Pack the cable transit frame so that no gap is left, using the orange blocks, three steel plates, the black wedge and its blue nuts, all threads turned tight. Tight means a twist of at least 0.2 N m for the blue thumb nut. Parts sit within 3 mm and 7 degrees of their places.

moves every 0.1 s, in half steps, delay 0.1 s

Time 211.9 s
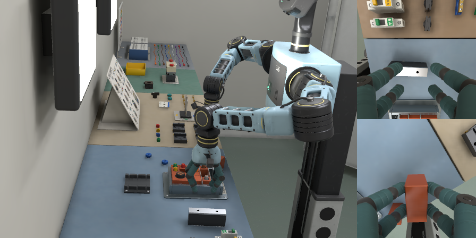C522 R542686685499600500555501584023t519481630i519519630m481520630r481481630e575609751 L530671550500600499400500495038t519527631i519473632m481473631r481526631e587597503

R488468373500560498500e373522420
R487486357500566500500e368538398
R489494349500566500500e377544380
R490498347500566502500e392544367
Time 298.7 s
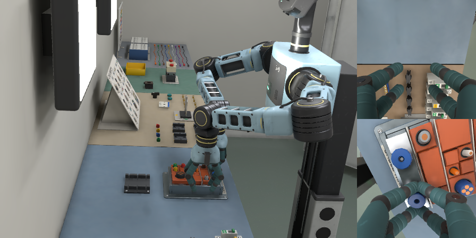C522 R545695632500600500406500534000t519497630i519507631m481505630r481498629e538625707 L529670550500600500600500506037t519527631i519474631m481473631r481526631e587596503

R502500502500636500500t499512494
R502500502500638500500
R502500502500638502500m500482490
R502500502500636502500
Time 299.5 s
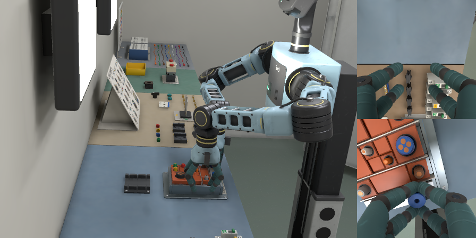C522 R545695632500600500535500594000t519497630i519507631m481505631r481498629e545637709 L529670550500600500600500506037t519527631i519474631m481473631r481526631e587596503

R504500502500636500500
R504500502500636500500
R504500502500636500500
R504500502502636500500
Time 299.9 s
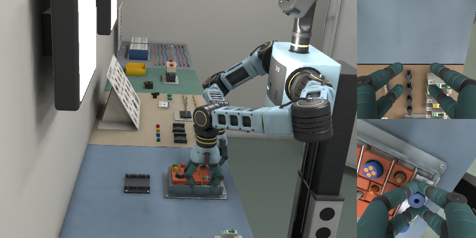C522 R545695632500600500591500540000t519497630i519507631m481505631r481498629e549643709 L529670550500600500600500506037t519527631i519474631m481473631r481526631e587596503

R504500502502636500500e525528492
R504500502502636500500e514516495
R502500502500634502500e502502500
R500500502500624502500
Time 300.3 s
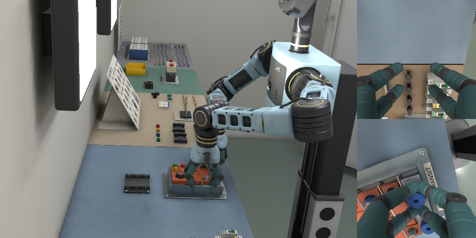C522 R545695632501600500593500463000t519497630i519507631m481506631r481498629e554648707 L529670550500600500600500506037t519527631i519474631m481473631r481526631e587596503

R500500504500606502500e508510499
R502500504500570500500
R502500502500536500500
hold
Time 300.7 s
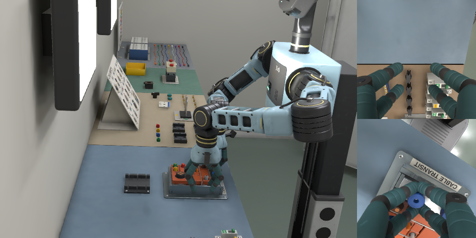C522 R545695632500600500553500415000t519497630i519507631m481508632r481498629e555649707 L529670550500600500600500506037t519527631i519474631m481473631r481526631e587597503

hold
Rt500509496i500486493m500485492r500510495
hold
R504498502500492500500t500507497i500487494m500487494r500508496
R502496504498480500500t499501498i500494496m500494496r500502498
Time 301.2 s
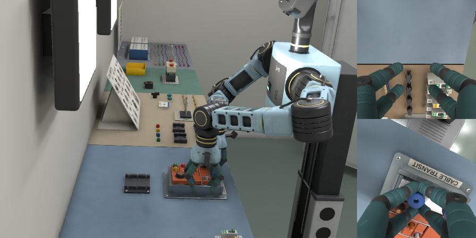C522 R545695632500600500548500413000t519497630i519508631m481508632r481497630e555650707 L529670550500600500600500506037t519527631i519474631m481473631r481526631e587597503

R502496504498458500500t499493500i500502499m500502499r500494501
R502496504498434500500t499491501i500504500m500505500r500492502
R502498502500410500500m500504500r500493501
R502498502500388500500t500495501r500494501
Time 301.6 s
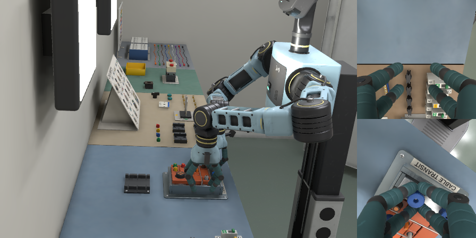C522 R545694632500600500565500424001t519492630i519509631m481509631r481493630e554648708 L529670550500600500600500506037t519527631i519474631m481473631r481526631e587597503

R502500502500374500500t500498500
R502500502500366500500i500501500
R502498502500364500500
R502498502500364500500
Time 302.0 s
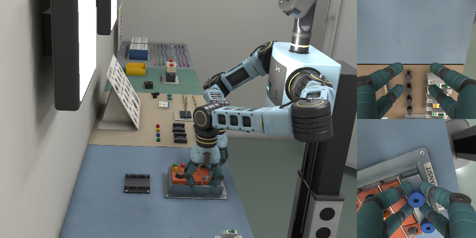C522 R545694632500600500599500483008t518487631i519512631m481512631r481488631e549642708 L529670550500600500600500506037t519527631i519474631m481473631r481526631e587597503

R502498502500364500500
R502500502500364500500
R502500502500364498500
R502498502500364498500
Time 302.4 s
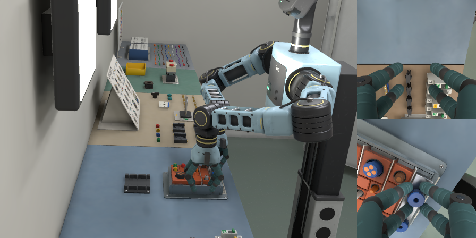C522 R545694632500600500575500566009t518487631i519512631m481512631r481487631e543635708 L529670550500600500600500506037t519527631i519474631m481473631r481526631e587597503

R502498502500362498500
R502498502498362500500
R502500502498362500500
R502500502498364500500
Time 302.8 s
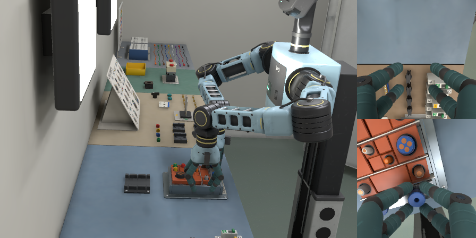C522 R545694632500600501515499599009t518487631i519512631m481512631r481487631e540630708 L529670550500600500600500506037t519527631i519474631m481473631r481526631e587597503

R502498502500364500500
R502498502500364500500
R500498502500364500500
R502500502500362500500
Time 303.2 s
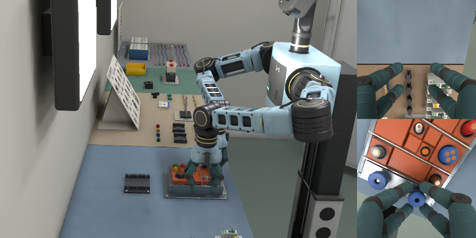C522 R545694632500600500440500580009t518487631i519512631m481512631r481487631e537624706 L529670550500600500600500506037t519527631i519474631m481473631r481526631e587597503

R502500502500362500500
R502500502500362500500
R502498502500364498500
R502498502500364500500
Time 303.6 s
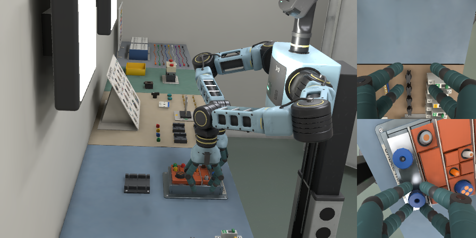C522 R545694632499600500401499512009t518487631i519512631m481512631r481487631e535619705 L529670550500600500600500506037t519527631i519474631m481473631r481526631e587597503

R502498502500364500500t500505500i500495500m500495500r500505500
R502500502500362500500
R502498502500370498500t500505500i500495500m500495500r500505500
R502500502500384498500t500505500i500495500m500495500r500506500
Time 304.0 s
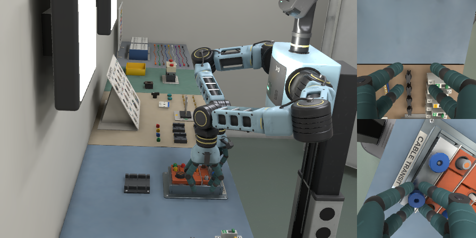C522 R545694632499600500422499438003t518490631i519509631m481509631r481490631e533613703 L529670550500600500600500506037t519527631i519474631m481473631r481526631e587597503

Rt500502499i500497498m500497498r500504498
R502500502500494500500t500507497i500490495m500490495r500510495
R502498502500558500500t500511494i500482491m500483491r500517491
R502498502500604500500t500510496i500485493m500486493r500515493
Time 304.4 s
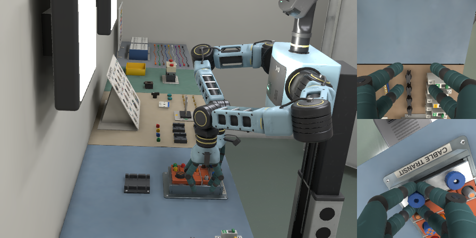C522 R545694632500600500459500409000t518494631i519506631m481506631r481493631e532611702 L529670550500600500600500506037t519527631i519474631m481473631r481526631e587597503

R502498502500626500500i500485493m500485493r500515493
R502498502500636502500t500509496i500486493m500486493r500514493
R502500502500638502500t500510495i500485492m500484492r500516492
R504500502500638502500t500511494i500484491m500483490r500516491
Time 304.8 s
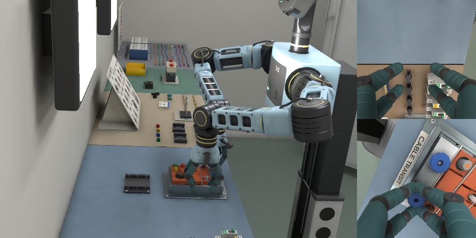C522 R545694632500600500412500453000t519495630i519502629m481504630r481497630e534615704 L529670550500600500600500506037t519527631i519474631m481473631r481526631e587597503

R502500502500638500500m500482490
R502500502500638500500
R502500502500638500500
R502500502500638502500
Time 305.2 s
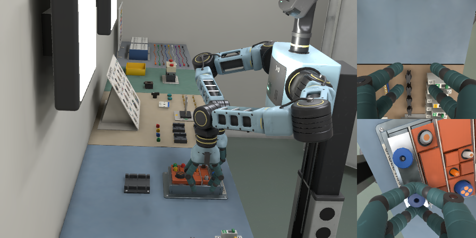C522 R545694632500600500405500531000t519495630i519502630m481504630r481497630e536620705 L529670550500600500600500506037t519527631i519474631m481473631r481526631e587597503

R502498502500638502500
R502498502500638502500
R502500502500638500500e514526505
R502500502500638500500
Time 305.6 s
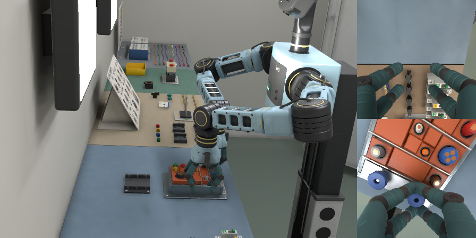C522 R545694632500600500456500590000t519495630i519502630m481504630r481497630e538626707 L529670550500600500600500506037t519527631i519474631m481473631r481526631e587597503

R502500502500640500500
R502498502500640502500
R502498502500638502500
R502500502500638500500
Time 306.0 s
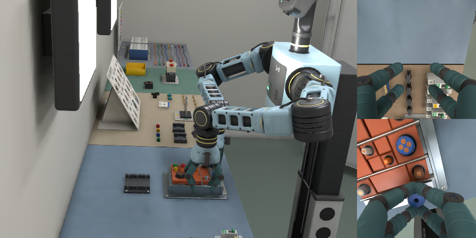C522 R545694632501600500535500594000t519495630i519502630m481504630r481497630e541631708 L529670550500600500600500506037t519527631i519474631m481473631r481526631e587596503

R502500502500638500500
R502498502500638500500
R502498502502638500500
R502498502500638500500
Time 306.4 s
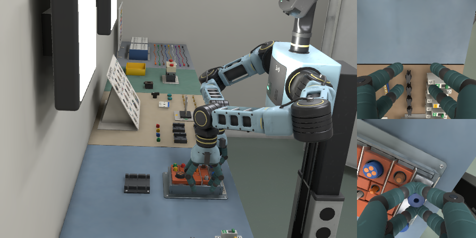C522 R545694632501600500591500540000t519495630i519502630m481504631r481497630e545637709 L529670550500600500600500506037t519527631i519474631m481473631r481526631e587596503

R502500502500638502500
R502500502500638502500
R502498502500638500500
R502498502500638500500
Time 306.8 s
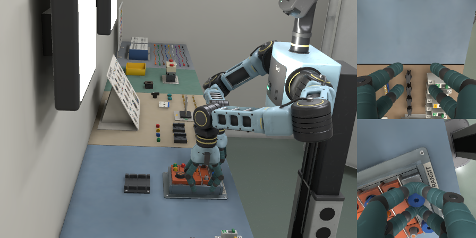C522 R545694632500600499593500462000t519495630i519502630m481505631r481497630e550644709 L529670550500600500600500506037t519527631i519474631m481473631r481526631e587596503

R502500502500632500500
R502500502502618500500
R502500502500590500500
R502498502500554500500
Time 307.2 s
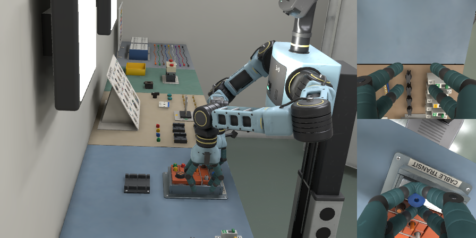C522 R545694632500600500534500406000t519495630i519502630m481505631r481497630e557651707 L529670550500600500600500506037t519527631i519474631m481473631r481526631e587596503

hold
Rt500508497i500490495m500487494r500510495
hold
hold
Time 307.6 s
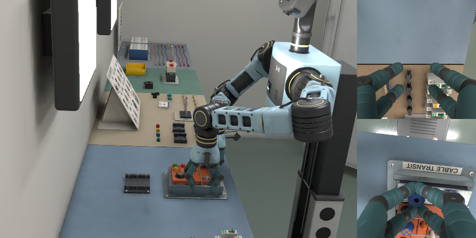C522 R545694632500600500518500402000t519495630i519502630m481505631r481497630e558652707 L529670550500600500600500506037t519527631i519474631m481473631r481526631e587596503

R502500502500486502500t500506497i500491496m500489494r500509496
R502500502502470502500t500501498i500499498m500496497r500502498
R502500502500444502500t500495500i500507501m500505499r500494501
R502500502500424500500t500492501i500509501m500508501r500491501
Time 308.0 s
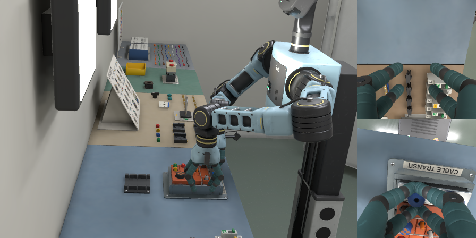C522 R545694632500600500524500403000t519495630i519503630m481504630r481497630e557651707 L529670550500600500600500506037t519527631i519474631m481473631r481526631e587596503

R502500502500400500500t500491502i500510502m500510502r500490502
R502500502500382500500t500495501i500508501m500506501r500493501
R502500502500372500500t500499500i500503500r500497500
R502498502500368498500
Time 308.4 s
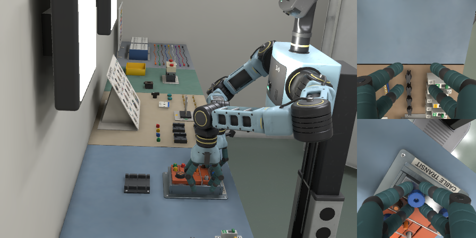C522 R545695632499600500576501435010t519487631i519513631m481512631r481487631e552646708 L529670550500600500600500506037t519527631i519474631m481473631r481526631e587596503

R502498502500366498500i500499500m500499500r500501500
R502498502500366500500m500499500
R502500502500366500500
R504500502500366500500
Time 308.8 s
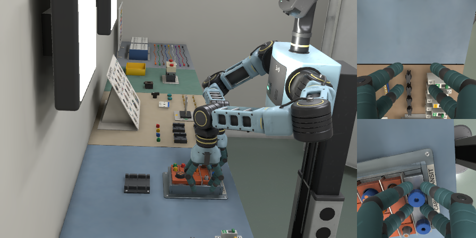C522 R545694632500600500600500497009t519488631i519513631m481512631r481487631e548641709 L529670550500600500600500506037t519527631i519474631m481473631r481526631e587596503

R502500502500366500500
R502498502500366498500
R502498502500366498500
R502498502500366500500
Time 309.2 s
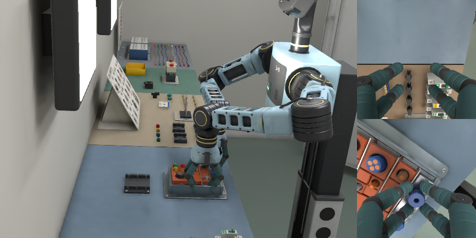C522 R545694632500600500566500575009t519488631i519513631m481512631r481488631e542633708 L529670550500600500600500506037t519527631i519474631m481473631r481526631e587596503

R502498502498366500500
R502498502498366500500
R502498502500366500500
R502500502500366500500
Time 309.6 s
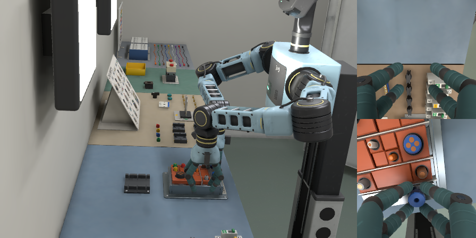C522 R545694632500600500503500600009t519488631i519513631m481512631r481488631e540629708 L529670550500600500600500506037t519527631i519474631m481473631r481526631e587596503

R502500502500366500500
R500500502500366498500
R502498502500366498500
R502498502500366500500
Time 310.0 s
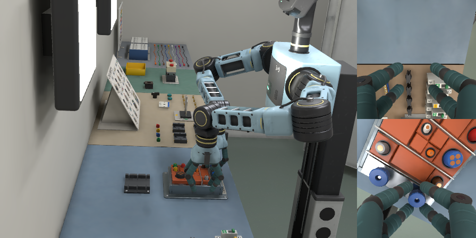C522 R545694632500600500432500573009t519488631i519513631m481512631r481488631e537623706 L529670550500600500600500506037t519527631i519474631m481473631r481526631e587596503

R502498502500366500500
R502498502500366500500
R502500502500366498500
R502500502500366498500t500505500i500495500m500495500r500505500
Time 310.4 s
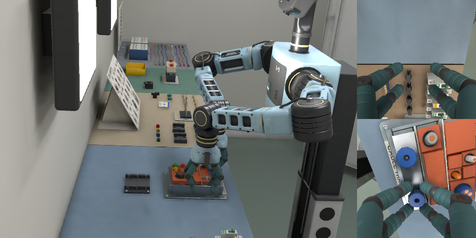C522 R545694632500600501400500504009t519488631i519513631m481512631r481488631e535618704 L529670550500600500600500506037t519527631i519474631m481473631r481526631e587596503

R500500502500366500500
R502498502500368500500i500495500m500495500r500505500
R502498502500378500500t500505500i500495500m500495500r500505500
R502498502500400498500t500503499i500495498m500496498r500505498
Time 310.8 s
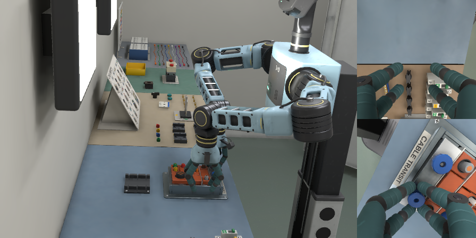C522 R545695632499600501426500433000t519492631i519509631m481508631r481492631e533613702 L529670550500600500600500506037t519527631i519474631m481473631r481526631e587596503

R502500502500462500500t500507496i500489494m500489494r500512494
R502500502500528500500t500512494i500481490m500481490r500519490
R502500502500586500500t500511495i500483491m500483491r500517491
R502498502500618500500t500509496i500486493m500488494r500512494
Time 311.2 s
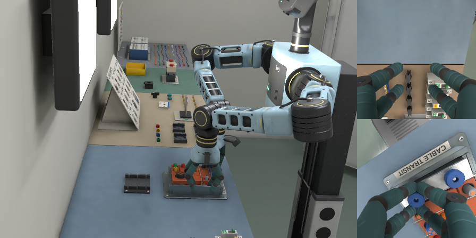C522 R545694632499600501452500412000t519495630i519506630m481504629r481496630e532611701 L529670550500600500600500506037t519527631i519474631m481473631r481526631e587596503

R504500502500632500500
R504500502500636502500t499510495i500484492m500485492r500514492
R502500502500638502500t499511495i500482491m500483491r500516491
R502498502500638502500t500512494i500481490
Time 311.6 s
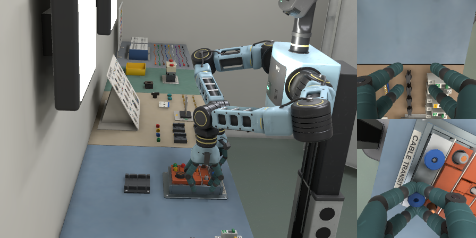C522 R545694632500600501406501465000t519495630i519506630m481504630r481496630e534616703 L529670550500600500600500506037t519527631i519474631m481473631r481526631e587596503

R502500502500638500500r500517491e511528513
R502500502498638500500t500512494m500482490
R502500502500638502500
R502500502500638502500
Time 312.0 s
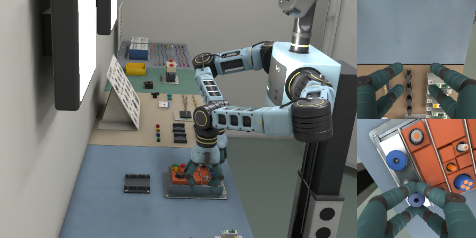C522 R545694632501600501410501543000t519495630i519505630m481505630r481497630e536621705 L529670550500600500600500506037t519527631i519474631m481473631r481526631e587596503

R502500502500638502500
R502500502500638500500i500482490
R502500502500638500500
R502500502500640500500
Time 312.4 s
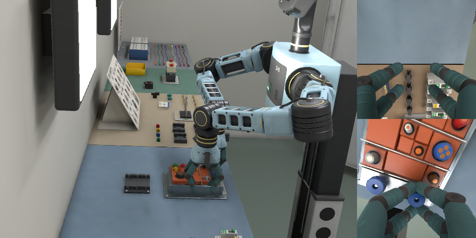C522 R545694632501600500469500595000t519495630i519505630m481506631r481496630e538626707 L529670550500600500600500506037t519527631i519474631m481473631r481526631e587596503

R502500502500640502500
R502500502500638502500
R502500502500638502500
R502500502500638500500
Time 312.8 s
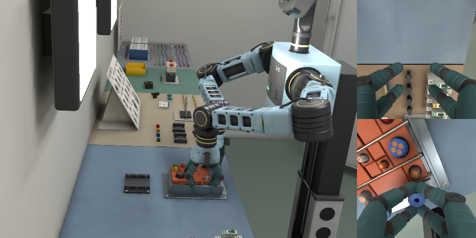C522 R545694632501600499547500588000t519495630i519505630m481506631r481496631e542632709 L529670550500600500600500506037t519527631i519474631m481473631r481526631e587596503

R502498502500638500500
R502498502500638500500
R502500502500638500500
R504500502500638500500e524532496
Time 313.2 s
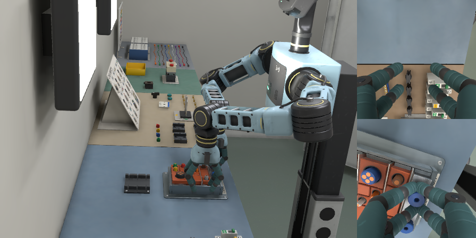C522 R545694632500600499596500527000t519495630i519505630m481506631r481496631e546639709 L529670550500600500600500506037t519527631i519474631m481473631r481526631e587596503

R504500502502638500500
R502500502502638500500
R502500502500638500500
R502500502500636502500
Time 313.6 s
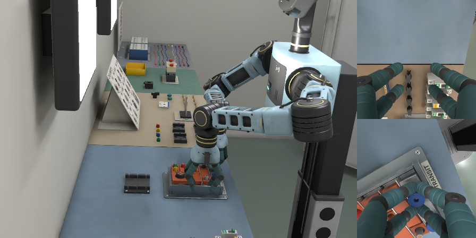C522 R545694632500600500581500441000t519495630i519505630m481506631r481496631e552646708 L529670550500600500600500506037t519527631i519474631m481473631r481526631e587596503

R502500502500626502500
R502500502500608500500
R502500502500572500500
hold
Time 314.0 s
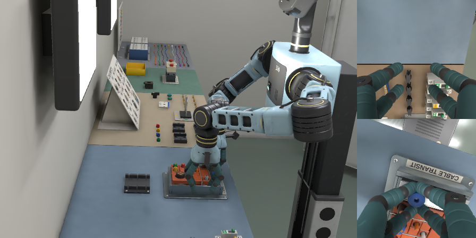C522 R545694632500600500524500403000t519495630i519505630m481506631r481496631e557651707 L529670550500600500600500506037t519527631i519474631m481473631r481526631e587596503

Rt500510495i500484492m500483491r500515492
Rt500508497i500487494m500486493r500512494
hold
hold
R502500502500486500500t499507497i500489495m500487494r500510495
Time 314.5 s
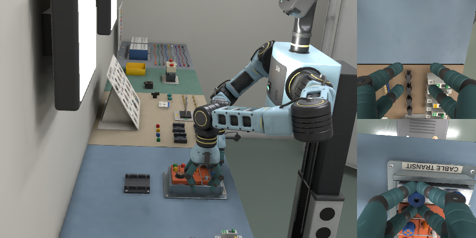C522 R545694632500600500514500401000t519494631i519505631m481507631r481496631e558652707 L529670550500600500600500506037t519527631i519474631m481473631r481526631e587596503

R502500502500470500500t499502498i500496497m500494496r500503497
R502500502500446500500t500496500i500504500m500503499r500495500
R502500502500424500500t500493500i500506500m500506500r500493500
R502500502500400500500
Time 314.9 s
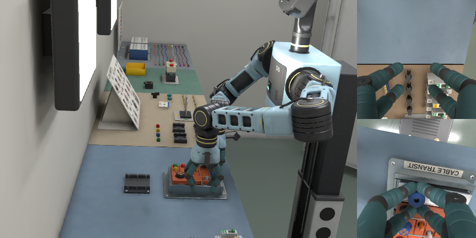C522 R545695632500600500528500404000t519493630i519507631m481507631r481494630e557651707 L529670550500600500600500506037t519527631i519474631m481473631r481526631e587596503

R502500502500382500500
R502498502500370498500
R502498502500366498500i500501500
R502498502500366498500
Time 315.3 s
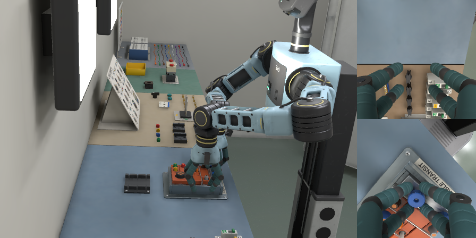C522 R545695632499600500580500440008t519487631i519512631m481512631r481488631e551645708 L529670550500600500600500506037t519527631i519474631m481473631r481526631e587596503

R502500502500366500500
R502500502500364500500
R502500502500364500500
R502498502500364498500
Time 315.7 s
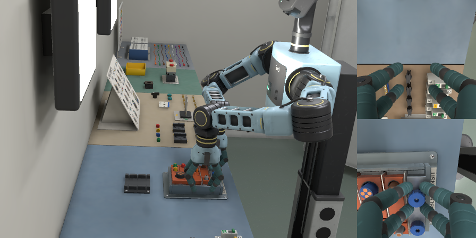C522 R545695632500600500599500514009t519487631i519512631m481512631r481488631e546639708 L529670550500600500600500506037t519527631i519474631m481473631r481526631e587596503

R502498502500366498500
R502498502498366498500
R502500502498366500500
R502500502498364500500
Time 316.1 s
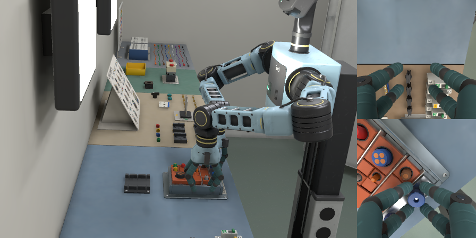C522 R545695632500600500560500580009t519487631i519512631m481512631r481488631e542633708 L529670550500600500600500506037t519527631i519474631m481473631r481526631e587596503

R502498502500364500500
R502498502500364500500
R502498502500366500500
R502500502500366500500
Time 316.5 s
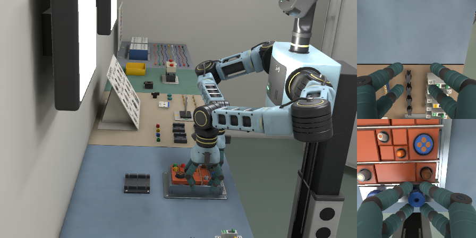C522 R545695632500600500475500597009t519487631i519512631m481512631r481488631e538626707 L529670550500600500600500506037t519527631i519474631m481473631r481526631e587596503

R502498502500366500500
R502498502500364500500
R502498502500364498500
R502500502500364498500
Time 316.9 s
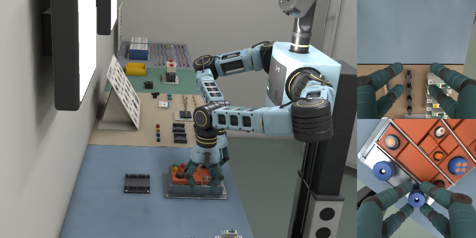C522 R545695632500600500420500560009t519487631i519512631m481512631r481488631e536622706 L529670550500600500600500506037t519527631i519474631m481473631r481526631e587596503

R502500502500366498500
R500498502500366500500
R502498502500364500500t500504500i500495500m500495500r500504500
R502498502500364500500
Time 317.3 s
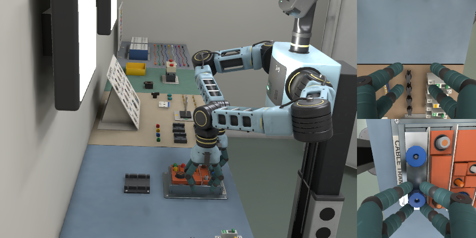C522 R545695632500600501401500485009t519487631i519512631m481512631r481488631e534616704 L529670550500600500600500506037t519527631i519474631m481473631r481526631e587596503

R502500502500366500500m500495500
R502500502500378498500t500504500i500495500m500495500r500504500
R502500502500402498500t500504500m500496500r500504500
R502498502500462500500t500504500m500499500r500499500
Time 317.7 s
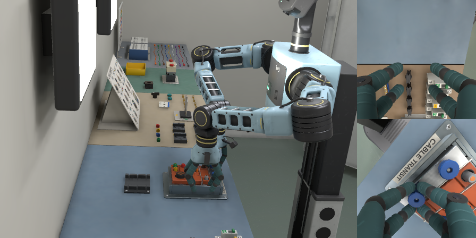C522 R545695632500600500440500420000t519492631i519508631m481507631r481492631e533611702 L529670550500600500600500506037t519527631i519474631m481473631r481526631e587596503

R502498502500528500500t500502499i500495498m500495498r500505498
R502500502500584500500t500507497i500487494m500487494r500512495
R502500502500618500500r500513495
R502500502500632500500t500508496i500486493m500486493r500513494
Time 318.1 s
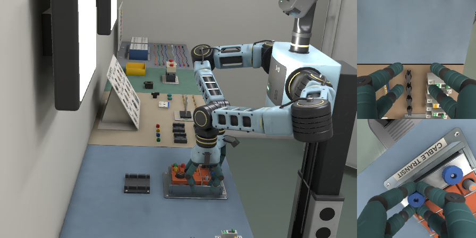C522 R545695632500600500440500420000t519493631i519506631m481506631r481493631e533611702 L529670550500600500600500506037t519527631i519474631m481473631r481526631e587596503

R502500502500638502500t500509496i500485493m500484492r500514493
R502500502500638502500t500511495i500484491m500482491r500516492
R504500502500638502500t500512494i500482490m500480489r500518490e509526511
R502500502500638502500i500481489
